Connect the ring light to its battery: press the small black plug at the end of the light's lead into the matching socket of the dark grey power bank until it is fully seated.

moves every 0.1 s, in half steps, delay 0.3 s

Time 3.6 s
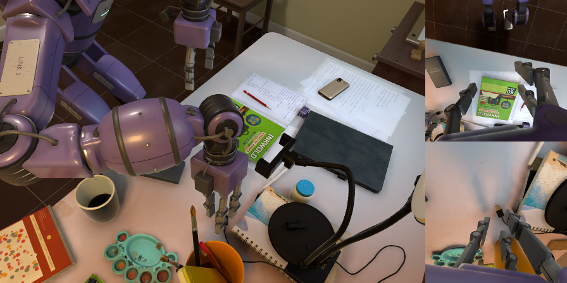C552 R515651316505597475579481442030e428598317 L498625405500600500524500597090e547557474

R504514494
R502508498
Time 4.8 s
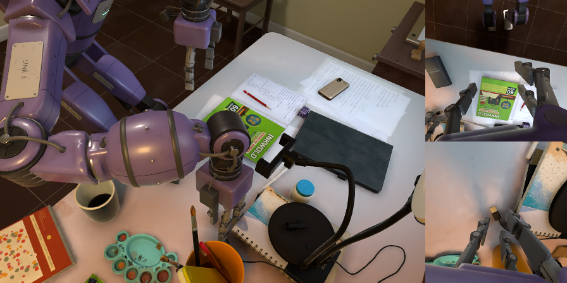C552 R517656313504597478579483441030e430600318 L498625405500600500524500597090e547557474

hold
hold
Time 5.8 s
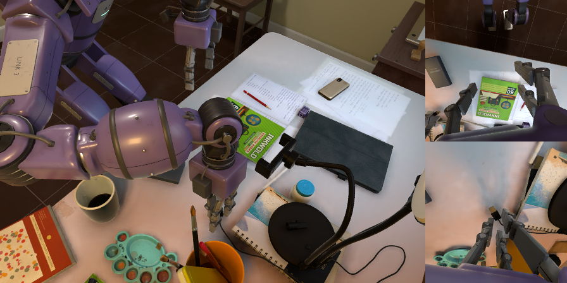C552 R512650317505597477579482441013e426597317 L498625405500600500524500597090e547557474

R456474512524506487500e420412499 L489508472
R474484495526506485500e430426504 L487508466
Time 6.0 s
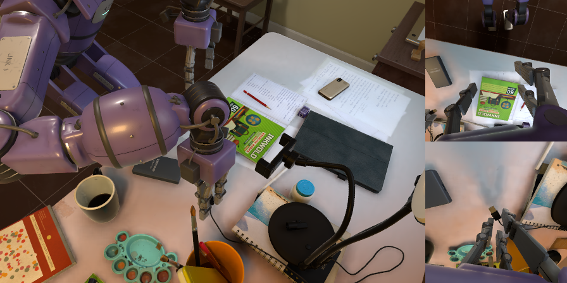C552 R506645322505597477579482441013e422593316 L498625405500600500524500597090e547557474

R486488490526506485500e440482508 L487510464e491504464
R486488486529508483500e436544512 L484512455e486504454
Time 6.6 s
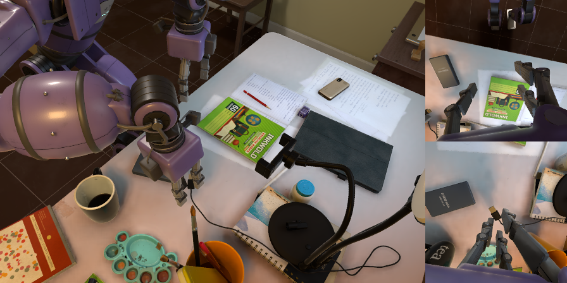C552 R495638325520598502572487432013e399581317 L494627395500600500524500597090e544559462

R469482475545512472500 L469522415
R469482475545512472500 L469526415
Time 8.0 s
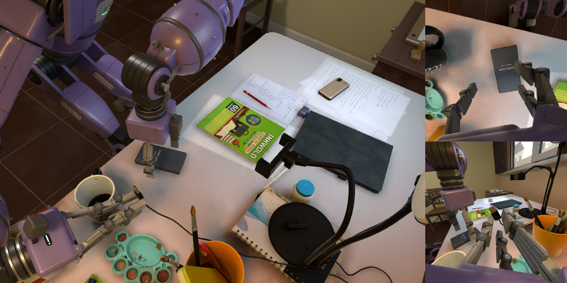C552 R471622306581511558553531421013e379631342 L477646350500600500523500597090e518572423

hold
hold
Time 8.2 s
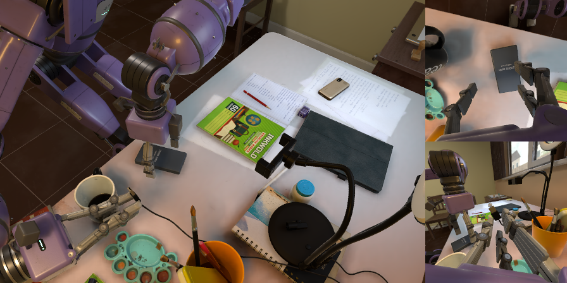C552 R470622305581506558553533422013e380632342 L477646351500600500523500597090e518572423

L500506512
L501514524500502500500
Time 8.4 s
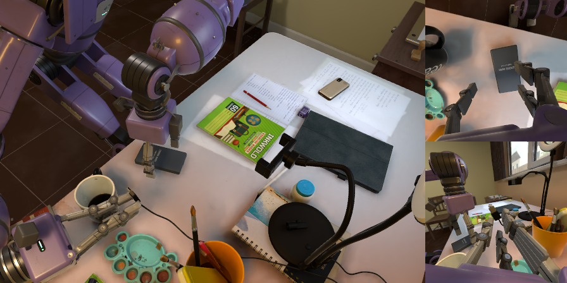C552 R470622305581506558553533422013e380632342 L477646351500600500523500597090e518572423

L503522534500504500500
L505528536502504500500
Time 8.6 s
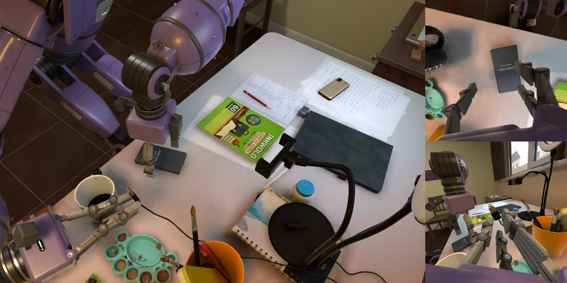C552 R470622305581506558553533422013e380632342 L477646351500600500523500597090e518572424

L503532524
L500530508
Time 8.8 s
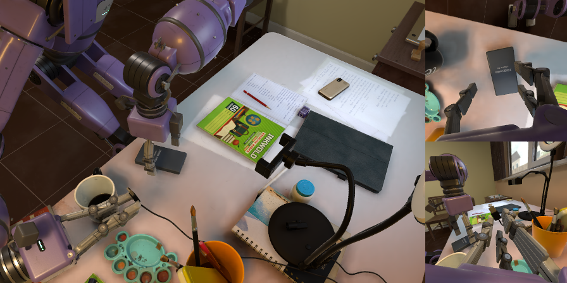C552 R470622305581506558553533422013e380632342 L477648354500600499524501597090e520573425

L500524502
L500516500
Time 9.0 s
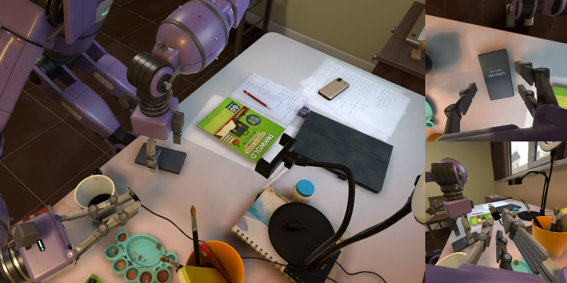C552 R470622305581506558553533422013e380632342 L478652358500600500525500597090e522575427

hold
hold
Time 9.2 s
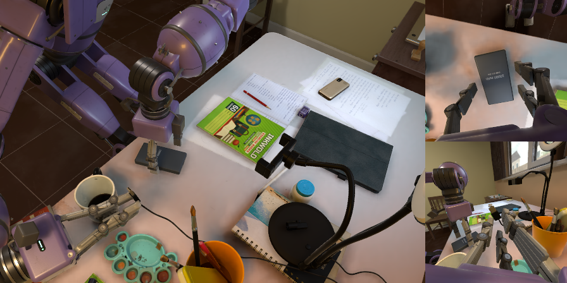C552 R470622305581506558553533422013e380632342 L478655358500600500525500597090e523577428

L500500500500500500460
L500500500500500500460
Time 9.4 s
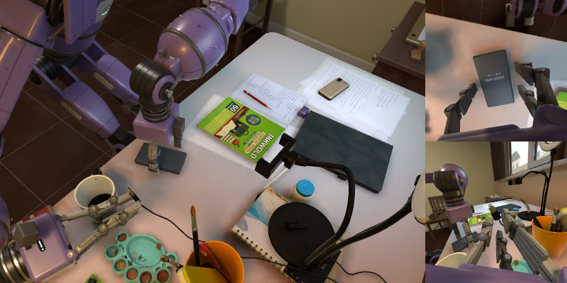C552 R470622305581506558553533422013e380632342 L478656358500600500525500597090e523578428

L500500500500500500460
hold
L500500500500500500460
L500500500500500500460
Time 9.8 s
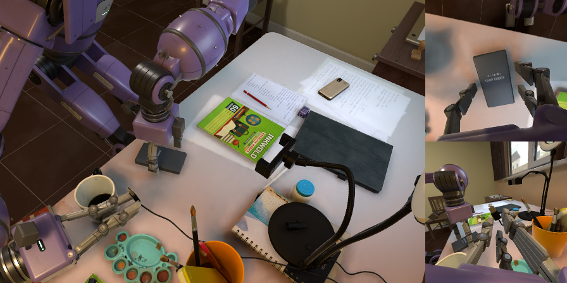C552 R470622305581506558553533422013e380632342 L478656358500600500525500597090e523578428

L500500500500500500490
L500500500500500500490
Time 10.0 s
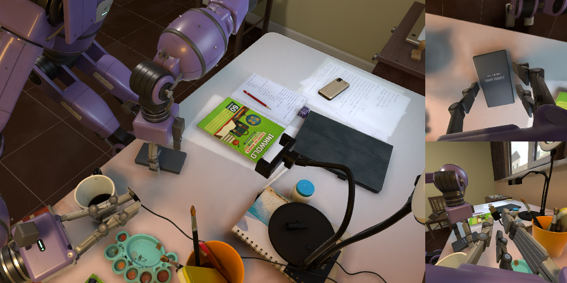C552 R470622305581506558553533422013e380632342 L478656358500600500525500597074e523578428

L500500500500500500490
hold
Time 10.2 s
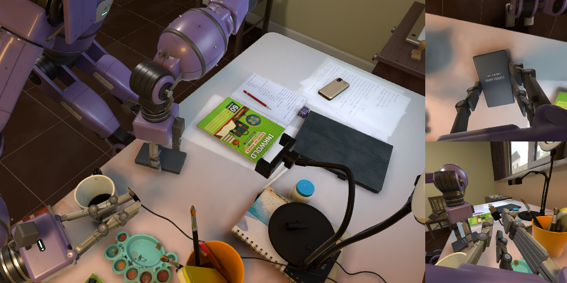C552 R470622305581506558553533422013e380632342 L478656358500600500525500597065e523578428

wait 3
L500484500
L500464498e504474504
L500442494496500506500e508466506
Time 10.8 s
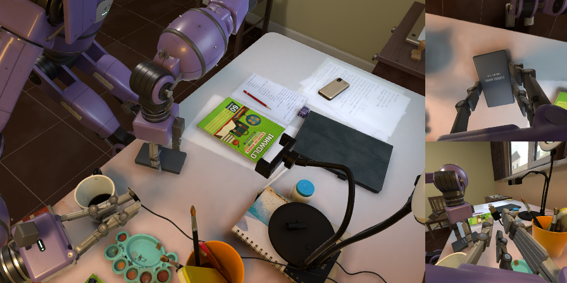C552 R470622305581506558553533422013e380632342 L478656358500600500525500597065e523578428

L500426488492498514500
L501424474485494531500
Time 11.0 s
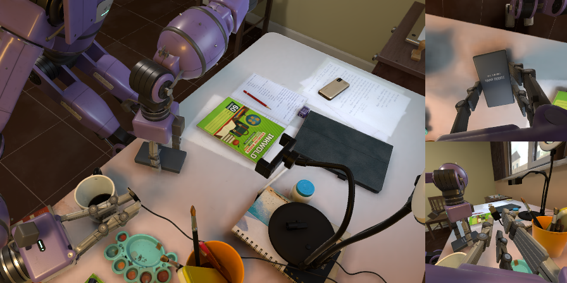C552 R470622305581506558553533422013e380632342 L478654358500600500525500597065e523577428

R502500500 L499434460480490545500
R504500500 L500440454476488549500
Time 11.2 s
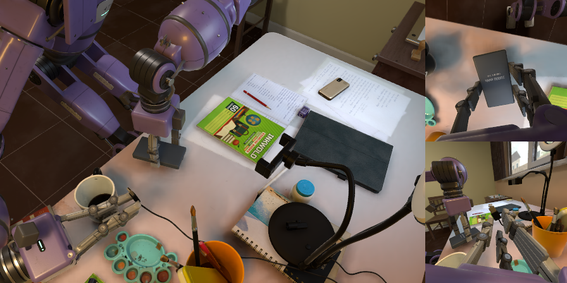C552 R470622305581506558553533422013e380632342 L478647357497600498525502597065e524574428

R506500500 L500438454474488551500
R512502502 L500436456474490551500
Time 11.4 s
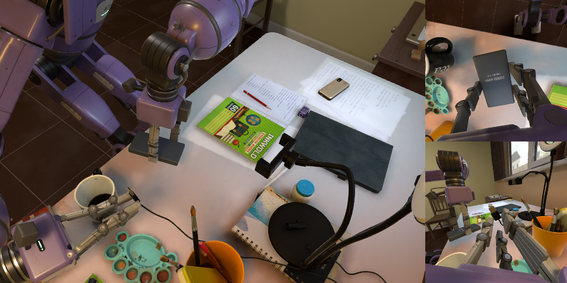C552 R470622305581506558553533422013e380632342 L478639354483598492521512597065e527573432

R518502501 L500438456476490549500e513552530
R524502499 L500438454476488549500e505554522
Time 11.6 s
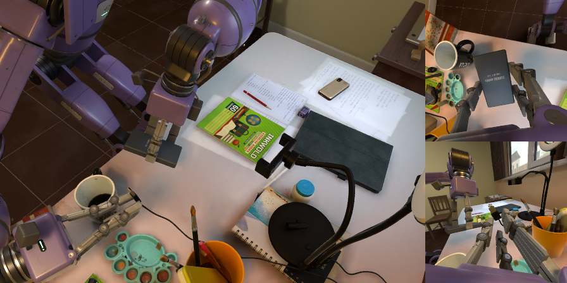C552 R470622305581506558553533422013e380632342 L478632349465592481513524596065e531577437

R526502499 L498436454474488551500e499562516
R524498501 L500436456474490551500e490566510
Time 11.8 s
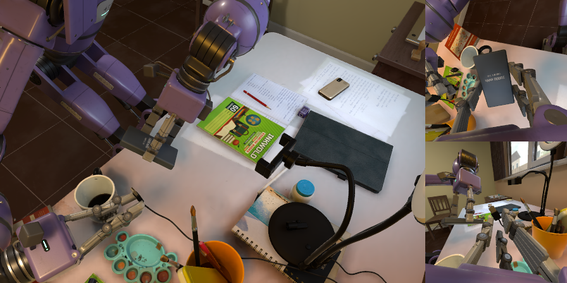C552 R472622305581506558553533422013e380633342 L478625344449581472504535593065e533583441

R518492505502500502500 L500436456476490551500
R510490508 L500436456476488549500
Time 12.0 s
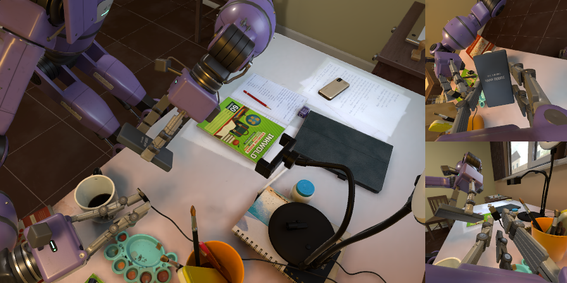C552 R475622305581506558553533422013e382633341 L478618338436567462492543590065e534589443

R504490508 L500438456476488549500
R500490506 L501442460478490545500
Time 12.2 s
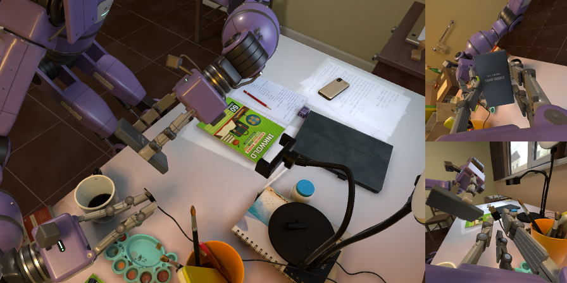C552 R477622305581506558553533422013e384633341 L478610334426549454480549585065e533596444

R498490506 L501450468479490539500
R498488508 L501464478485492527500
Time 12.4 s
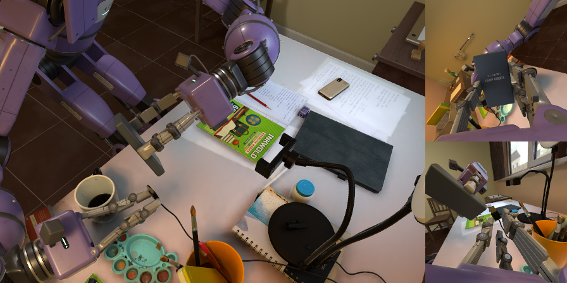C552 R478621306581506558553534422013e384633340 L478603329421530447466551579065e530603444

R498488508 L502478486493496516500
R500492506 L500490494496498508500
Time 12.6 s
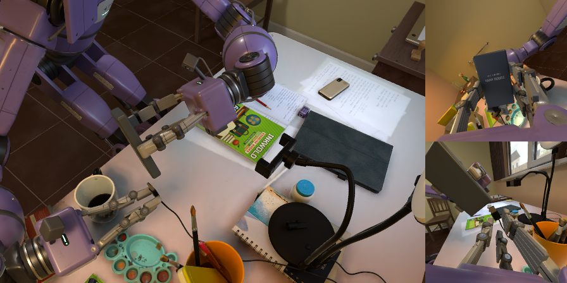C552 R478620307581506558553534422013e383633341 L478597324419512442455551573065e526610442

R500496504
hold
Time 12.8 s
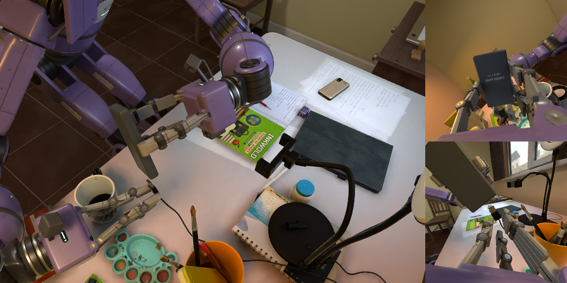C552 R478618308581506558553534422013e383632341 L478594322420502440449550570065e522614441

hold
hold
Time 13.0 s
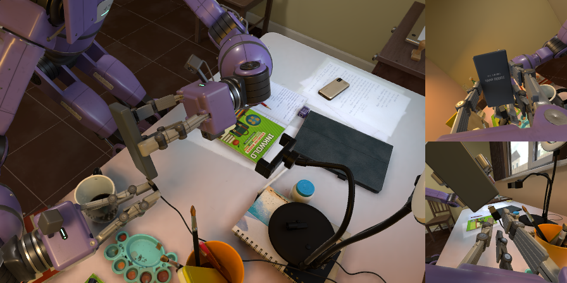C552 R478618308581506558553534422013e382632341 L478593322421500439447550569065e521615440

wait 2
R498494502
R496488506498500502500
